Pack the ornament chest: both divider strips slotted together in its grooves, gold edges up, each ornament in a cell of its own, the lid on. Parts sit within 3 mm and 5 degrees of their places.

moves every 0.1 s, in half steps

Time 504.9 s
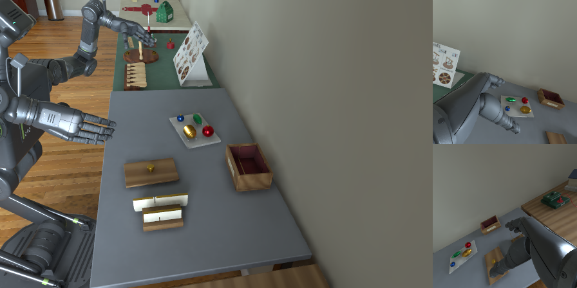C536 R428611424535554576590504456096t515488623i521606624m504606625r487607622l472604602e358626337 L430611571552560440422504437096t515512623i521394624m504394625r487393622l472396602e355652608

L500498500
R499492498 L499492498
R497476500e510492503 L497476500e508484497
R496456498500500497500e512478506 L496456498500500497500e509468496
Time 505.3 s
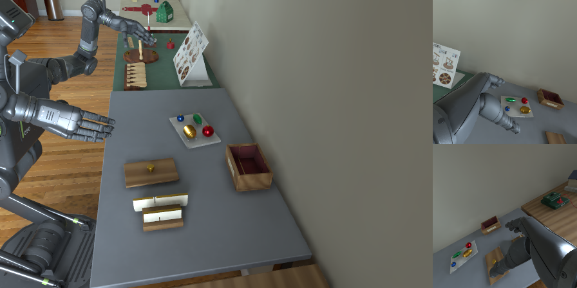C536 R427608424535554577590504456096t515488623i521606624m504606625r487607622l472604602e359625338 L430608571552560439422504437096t515512623i521394624m504394625r487393622l472396602e356651608

R497444500e519472508 L497442500e508454497
R499448498500500500500e522474509 L499448498500500500500e503452498
R502450499e523472510 L502450499e503450498
R506460498e514474509 L504460499e504460495
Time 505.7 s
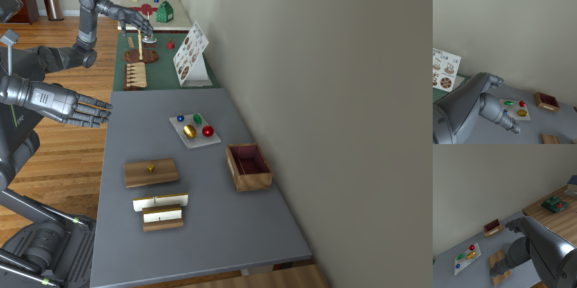C536 R427599424535554577590504456096t515488623i521606624m504606625r487607622l472604602e363620339 L429599571552560439422505437096t515512623i521394624m504394625r487393622l472396602e357641608

R507476500e502478506 L507476500501500502500e506476491
R506492501e502492503 Le506492491
L503500498
R502504499500500503500
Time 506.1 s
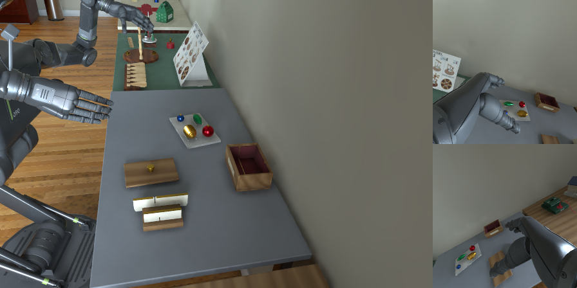C536 R428597424535554577590504456096t515488623i521606624m504606625r487607622l472604602e363618340 L430596571552561440422504437096t515512623i521394624m504394625r487393622l472396602e358639606

hold
R502496499500500500500
hold
R499498498 Lr500501500
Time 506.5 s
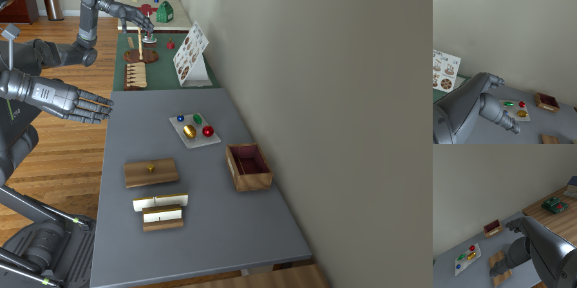C536 R428596424535554576590504456096t515488623i521606624m504606625r487607622l472604602e364618340 L430596571552561440422504437096t515512623i521394624m504394625r487393622l472396602e358639606

Li501500500m501500500r500518501l500505503
Li502500500r501547490l503533506
Li502500500m502500500r502562461l507560489
Lr502543450l507556460
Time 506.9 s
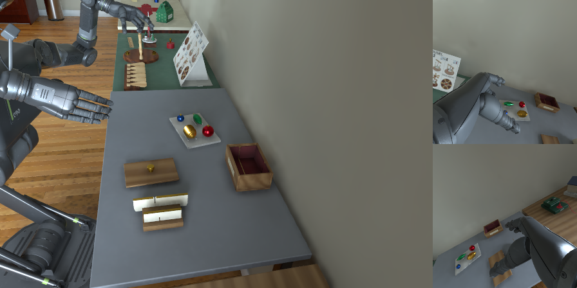C536 R428596424535554576590504456096t515488623i521606624m504606625r487607622l472604602e363618340 L430596571552560440422504437096t515512623i523395624m506394625r489453597l477446601e358639606

Lr501517458l502528455
Lr501502481
Ll501500492
Lt500498501i500505501m500502500r500500498l501500496
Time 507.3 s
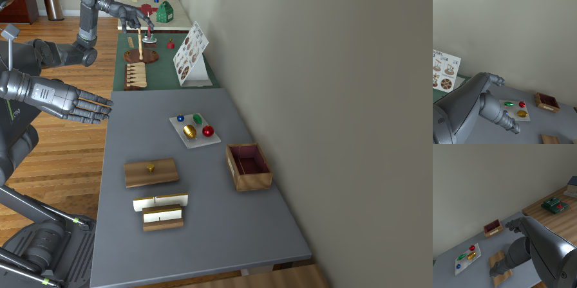C536 R427596424535554576590504456096t515488623i521606624m504606625r487607622l472604602e363618340 L430596571552561440422504437096t515512623i523395624m506394625r490460567l479461563e358639606

L502492499t500493501i500511501m500508500
L502486499t500489501i501514501m500512500r500500499
L500482500t500487501i501512500m500512500l500500499
L500486500t500488500i500511500m500512500
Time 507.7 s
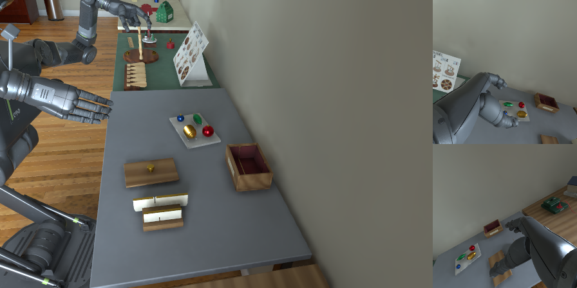C536 R428596424535554576590504456096t515488623i521606624m504606625r487607622l472604602e363618340 L430594571552561440422504437075t515499625i524411626m506407625r490460566l479461560e357637607

L500490500t500488500i500511500m500512500
L502494499t500488500i500511500m500512500
Lt500488500i500512500m500512500
Lt500489500i500512500m500512500
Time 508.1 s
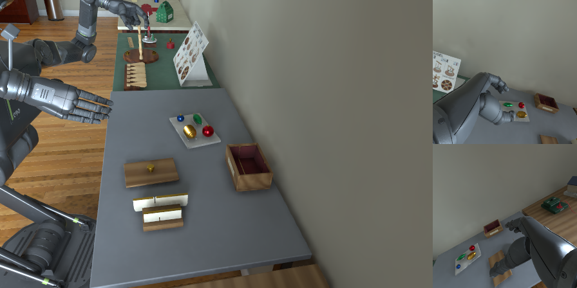C536 R427596424535554576590504456096t515488623i521606624m504606625r487607622l472604602e363618340 L430593571552561440422504437049t515486625i524424626m506421625r490460566l478461560e357635608

Lt500490500i500511500m500512500
Lt500491500i500506500m500507500
Lt500492500i500503500m500505500
L500498497t500496500m500503500
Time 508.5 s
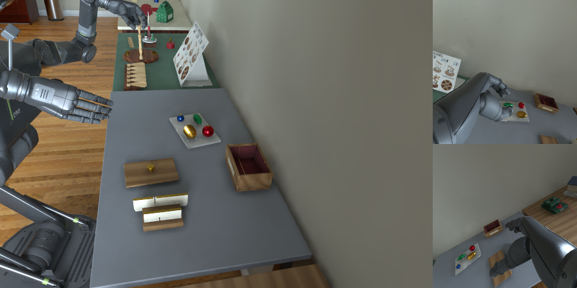C536 R427596424535554576590504456096t515488623i521606624m504606625r487607622l472604602e363618340 L430593571552560440422504437027t515475625i524434626m506432625r490460566l478461560e357635608

Li500502500m500501500
Lt500494498i499504499m500504499r500500499l500500499
Lt500499500i500500499m500501500r500499500
Li500499500r500499500
Lr500500501l501500500
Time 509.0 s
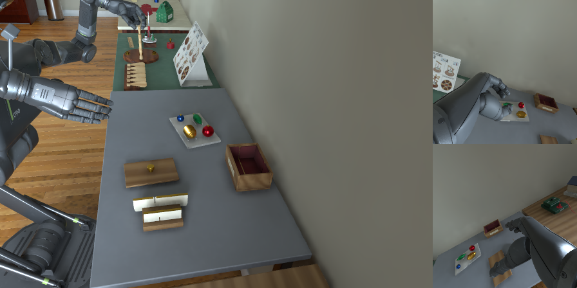C536 R427596424535554576590504456096t515488623i521606624m504606625r487607622l472604602e363618340 L430593571552560440422504437021t515471624i524435625m506435625r490459566l478461559e357635608

B502499500
B510495501
B523489502
B535483503
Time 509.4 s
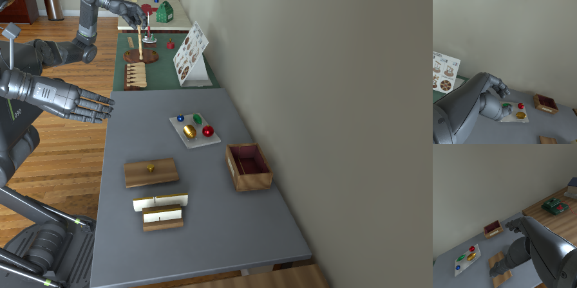C536 R430595423535554576590503456096t515488623i521606624m504606625r487607622l472604602e368618338 L432592570553560440422505437022t515472625i524435625m506435625r490460566l479461559e361635606

L517502490500500503500 B545479504
B552476504
L502496499 B556474504
B556473505
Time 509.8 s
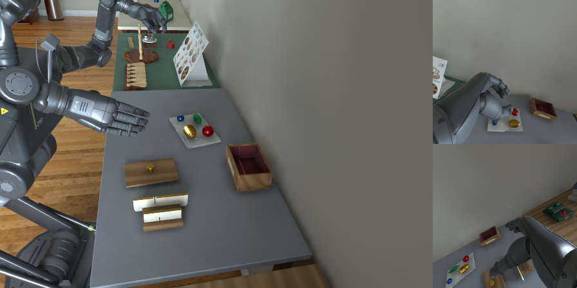C536 R454597412533554577590504457096t515488623i521606624m504606625r487607622l472604602e391618328 L454593559553561440423504436022t515472625i524435625m506435625r490460566l479461559e380635595

B554474505
B550476504
B540481503
B530486503
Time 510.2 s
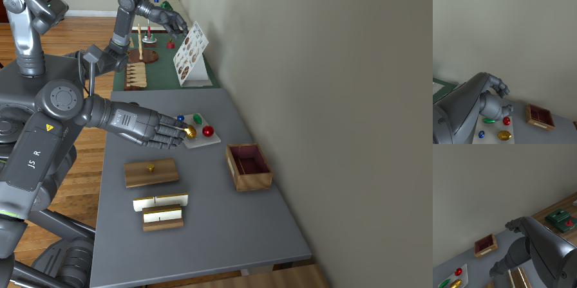C536 R476597402532554577591505459096t515488623i521606624m504606625r487607622l472604602e413618318 L475593549553561441424504435022t515472625i524435625m506435625r490460566l479461559e399635585

B518492502
L489498506
hold
hold
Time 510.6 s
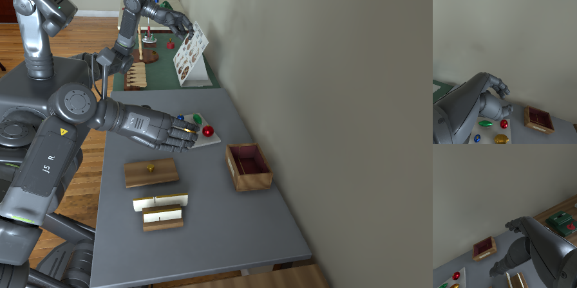C536 R480596401532554578591504459096t515488623i521606624m504606625r487607622l472604602e418617316 L478593548554560441424504435022t515472625i524435625m506435625r490460566l479461559e404635583

hold
hold
hold
hold
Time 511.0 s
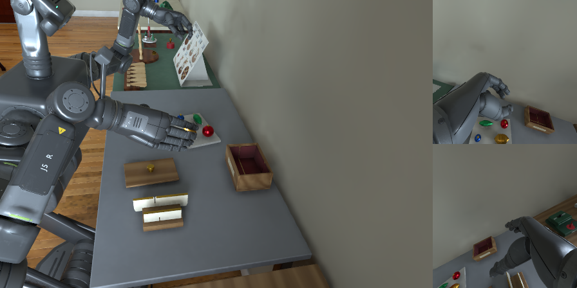C536 R480596401532554577591504459096t515488623i521606624m504606625r487607622l472604602e418618316 L478593548554560441424504435022t515472625i524435625m506435625r490460566l479461559e403635583

hold
hold
hold
L503502498
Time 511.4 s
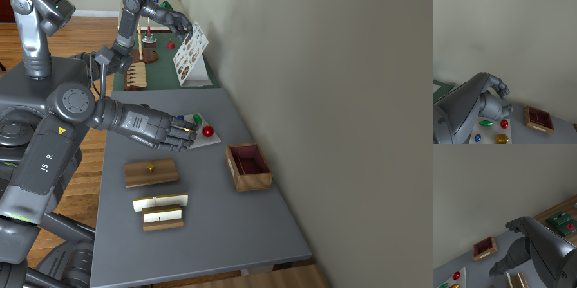C536 R480596401532554577591504459096t515488623i521606624m504606625r487607622l472604602e418618316 L478593548554560441424504435022t515472625i524435625m506435625r490460566l479461559e404635583

L508508494501502502500
L514516492501506502500e511510494
L520522487502508503500e515516494
L526530481502512503500e520520490
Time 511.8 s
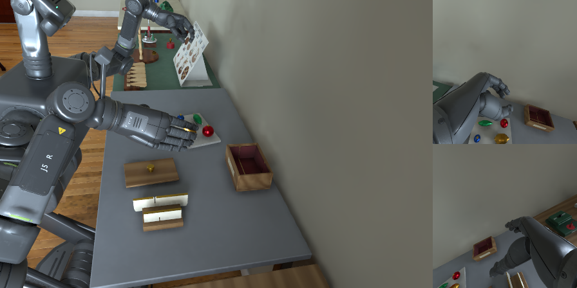C536 R480596401532554577591504459096t515488623i521606624m504606625r487607622l472604602e418618316 L480596547551561440422503437022t515472625i524435625m506435625r490460566l479461559e405637582

L532536473504514505500e522522489
L536544465505518506500e529526486
L542550456506520505500e534528482
L544556445508526504500e539532478
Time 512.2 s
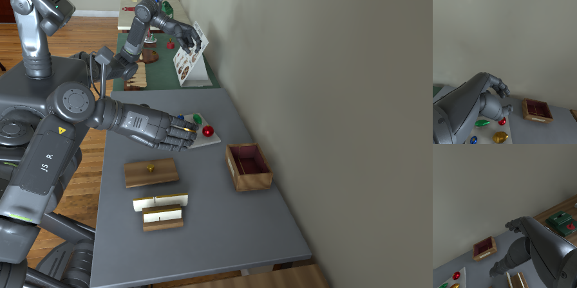C536 R480596401532554577591504459096t515488623i521606624m504606625r487607622l472604602e418618316 L485603542543565437416502445022t515472625i524435625m506435625r490460566l479461559e410641580

L545558434510528503500e544532475
L547560420512532503500e550532470
L547560405512536503500e556530465
L543560393516540501500e561528462
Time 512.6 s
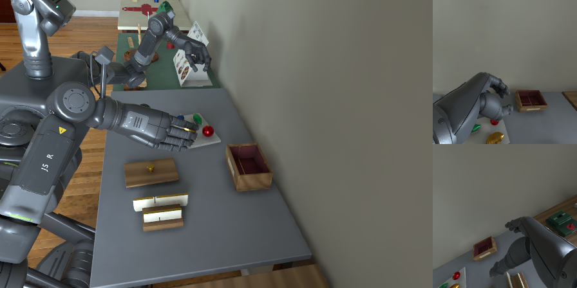C536 R480596401532554577591504459096t515488623i521606624m504606625r487607622l472604602e418617316 L493615528529570435407503463022t515472625i524435625m506435625r490460566l479461559e420647574

L535562379517544500500e563526458
L529558368519546496500
L522554359520548493500
L512552352523552490500e569512446
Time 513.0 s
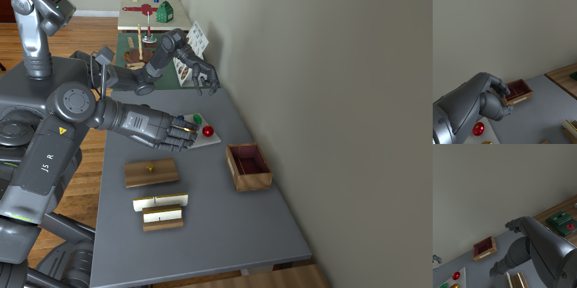C536 R480596401532554577591504459096t515488623i521606624m504606625r487607622l472604602e418618316 L500628501508579439400508497022t515472625i524435625m506435625r490460566l479461559e432652565

L499550348523554488500e568504444
L487548345526554485500e567498443
L476548348527556482500e566494438
L465546354528556481500e563488438
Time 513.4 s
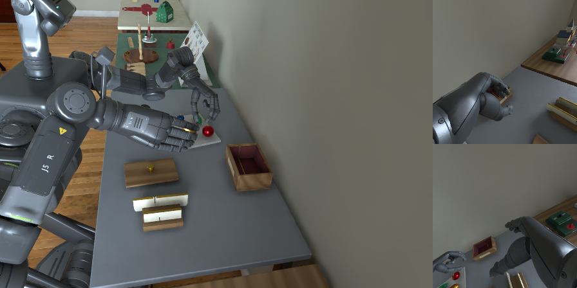C536 R480596401532554577591504459096t515488623i521606624m504606625r487607622l472604602e418618316 L498637475496587451406513530022t515472625i524435625m506435625r490460566l479461559e446651553

L457546362527556480500e561484437
L450544373528554477500e556480438
L446546388526552478500e550478440
L443546400526550478500e544476442
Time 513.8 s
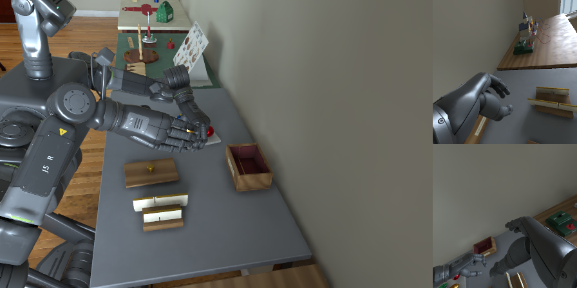C536 R480597401532554577591504459096t515488623i521606624m504606625r487607622l472604602e418618316 L490647449494596471426515565022t515472625i524435625m506435625r490460566l479461559e457648541

L443548413526548478500e539474446
L446546428525544476500e535472449
L450544440522540479500e530474453
L454540452521536482500e525474456
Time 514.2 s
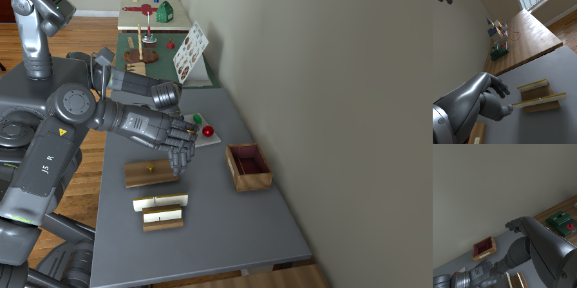C536 R480596401532554578591504459096t515488623i521606624m504606625r487607622l472604602e419618316 L478658432505600491456510589022t515472625i524435625m506435625r490460566l479461559e464642531

L460536463518532484500e520476463
L467530472516526485500e516480468
L473528480513522488500e512484473
L478520487510516490500e510486480
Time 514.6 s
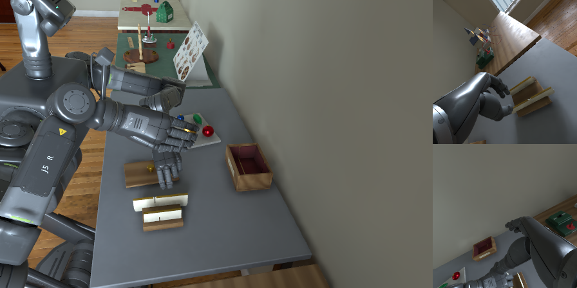C536 R480596401532554578591504459096t515488623i521606624m504606625r487607622l472604602e418618316 L472665426514599501474502597022t515472625i524435625m506435625r490460566l479461559e467638524

L485514494506512495500
L490506497503506498500
hold
hold
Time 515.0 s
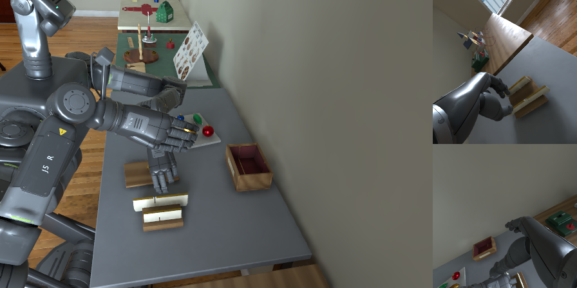C536 R480596401532554578591504459096t515488623i521606624m504606625r487607622l472604602e418618316 L470667425517599504479500598022t515472625i524435625m506435625r490460566l479461559e468637522

hold
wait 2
L498498504
hold
hold
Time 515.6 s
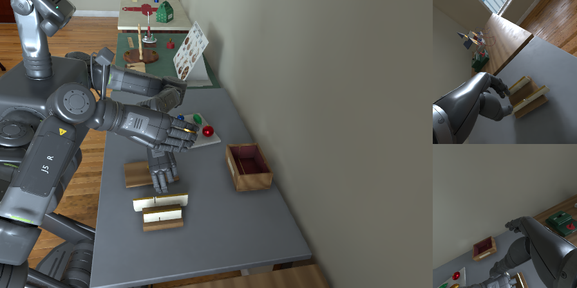C536 R480596401532554578591504459096t515488623i521606624m504606625r487607622l472604602e418618316 L470667425517599504479500598022t515472625i524435625m506435625r490460566l479461559e468637523

hold
L497510502
L495522504
L494534505
L495538506499502498500
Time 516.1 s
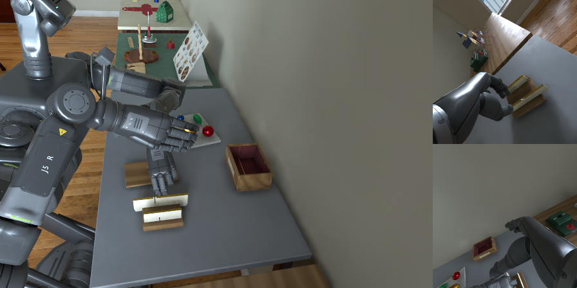C536 R480596401532554578591504459096t515488623i521606624m504606625r487607622l472604602e418618316 L469671425517599504479500598022t515472625i524435625m506435625r490460566l479461559e467640523

L496540505
L495536504
L497530502
L497524502
